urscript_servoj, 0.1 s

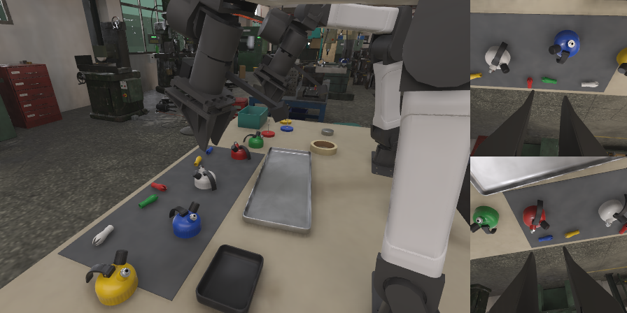R joints 35 15 71 69 102 24, 396 -86 197, 47 7 -88, -14 99 0, 33. L joints 11 8 78 71 93 5, 406 238 198, 39 -2 -92, 8 100 1, 33. Camera 178 583 363, 41 -81 -43, -89 -46 1
servoj([0.6147, 0.2641, 1.2379, 1.1958, 1.7868, 0.4201]) # right
rq_move(142) # right
servoj([0.1888, 0.1389, 1.3667, 1.2395, 1.6192, 0.0954]) # left
rq_move(142) # left

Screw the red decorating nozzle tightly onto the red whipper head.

servoj([0.6267, 0.3543, 1.2777, 1.0485, 1.8753, 0.2472]) # right
servoj([0.2051, 0.2465, 1.3455, 1.1136, 1.6498, 0.0890]) # left
